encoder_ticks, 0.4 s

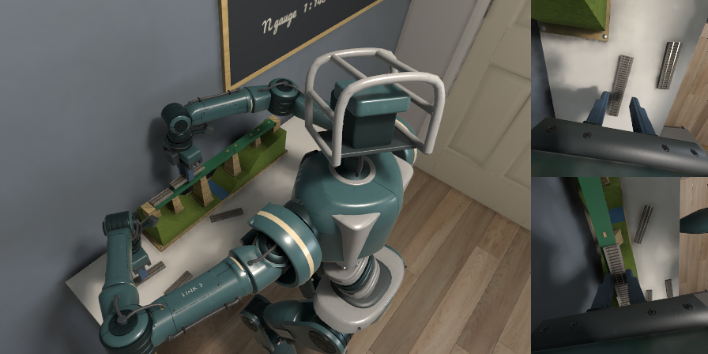R joints 99 -14 -89 57 98 -94 -18, 454 144 186, -1 0 -100, -100 1 1, 23. L joints 104 81 -117 112 -93 78 -65, 377 398 58, -1 0 -100, -99 11 1, 37. Torso joints 330. Base. Camera -199 566 1034, 42 -51 -75, -74 -67 3
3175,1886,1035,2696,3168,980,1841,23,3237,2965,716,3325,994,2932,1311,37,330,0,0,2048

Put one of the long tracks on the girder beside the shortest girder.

3168,1874,1029,2663,3159,986,1821,0,3236,2965,716,3324,994,2931,1311,37,330,0,0,2048
